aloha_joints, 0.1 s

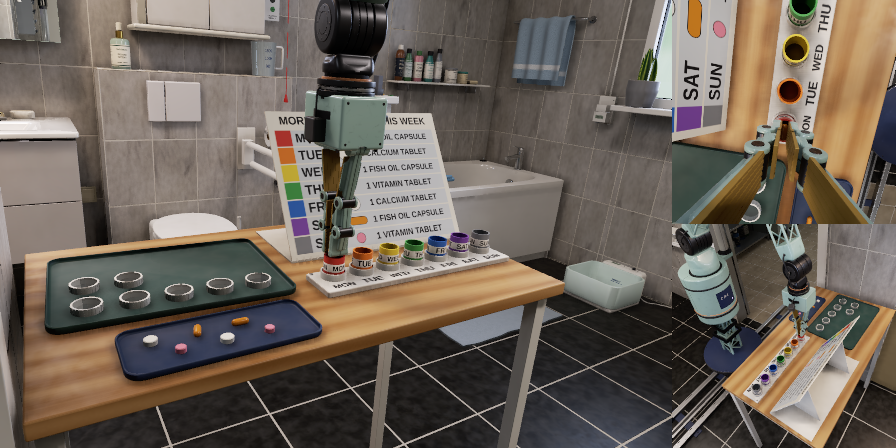R joints 5 42 115 1 23 -95, 720 -57 77, 0 0 -100, -100 0 0, 9. Torso joints 151. Camera 52 356 356, 81 -50 -30, -51 -86 6
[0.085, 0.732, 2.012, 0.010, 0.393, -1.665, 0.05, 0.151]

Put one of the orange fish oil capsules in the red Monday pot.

[0.085, 0.732, 2.012, 0.010, 0.393, -1.665, 0.07, 0.151]
